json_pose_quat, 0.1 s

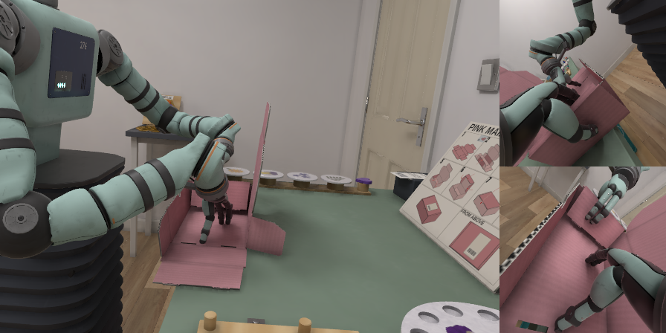R 419 -66 807, 0 0 -100, 31 95 0, 81, tips 12 -15 100, 17 95 100, 4 99 98. L 395 88 842, 0 -26 -97, 1 97 -26, 27, tips 12 -20 104, 19 -59 105, 4 -60 104. Base. Camera 480 -812 1117, 1 98 -21, 100 1 8
{"right": {"position": [0.419, -0.066, 0.807], "rotation": [0.001, 0.155, 0.988, 0.002], "gripper": 0.081, "thumb": [0.012, -0.015, 0.100], "index": [0.017, 0.095, 0.100], "middle": [0.004, 0.099, 0.098]}, "left": {"position": [0.395, 0.088, 0.842], "rotation": [0.000, 0.006, 0.992, -0.130], "gripper": 0.027, "thumb": [0.012, -0.020, 0.104], "index": [0.019, -0.059, 0.105], "middle": [0.004, -0.060, 0.104]}, "base": [0.000, 0.000, 0.000]}

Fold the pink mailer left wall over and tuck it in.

{"right": {"position": [0.417, -0.070, 0.841], "rotation": [-0.004, 0.160, 0.987, -0.003], "gripper": 0.062, "thumb": [0.014, 0.010, 0.105], "index": [0.017, 0.079, 0.104], "middle": [0.004, 0.092, 0.100]}, "left": {"position": [0.396, 0.084, 0.841], "rotation": [0.001, 0.007, 0.994, -0.113], "gripper": 0.028, "thumb": [0.012, -0.021, 0.103], "index": [0.019, -0.062, 0.105], "middle": [0.004, -0.062, 0.104]}}
